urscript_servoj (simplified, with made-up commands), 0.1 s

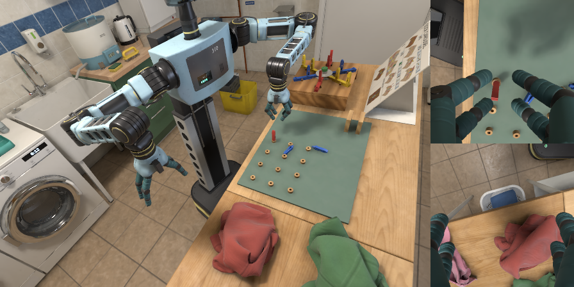R joints -51 84 69 114 -86 107 110, 361 -441 257, 0 0 -100, 0 100 0, 112, tips 19 -66 131, 19 66 131, -19 66 131, -19 -66 131. L joints 85 47 -94 128 -98 86 104, 353 125 128, -1 1 -100, 92 40 0, 20, tips 18 18 131, 19 -19 131, -19 -18 131, -19 19 130. Torso joints 728. Base. Camera 840 -543 776, -62 40 -68, 68 71 -19
right: servoj([-0.8938, 1.4733, 1.1961, 1.9913, -1.5052, 1.8696, 1.9149])
right: rq_move(0)
right: set_thumb([0.019, -0.066, 0.131])
right: set_index([0.019, 0.066, 0.131])
right: set_middle([-0.019, 0.066, 0.131])
right: set_ring([-0.019, -0.066, 0.131])
left: servoj([1.4767, 0.8247, -1.6428, 2.2267, -1.7031, 1.5094, 1.8176])
left: rq_move(208)
left: set_thumb([0.018, 0.018, 0.131])
left: set_index([0.019, -0.019, 0.131])
left: set_middle([-0.019, -0.018, 0.131])
left: set_ring([-0.019, 0.019, 0.130])
set_torso([0.728])
set_base([0.000, 0.000, 0.0000])

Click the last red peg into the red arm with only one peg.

right: servoj([-0.8896, 1.4750, 1.2006, 1.9892, -1.4996, 1.8765, 1.9156])
left: servoj([1.4523, 0.5992, -1.6639, 2.0864, -1.7376, 1.4823, 1.7954])
set_torso([0.725])
set_base([0.000, 0.000, 0.0001])
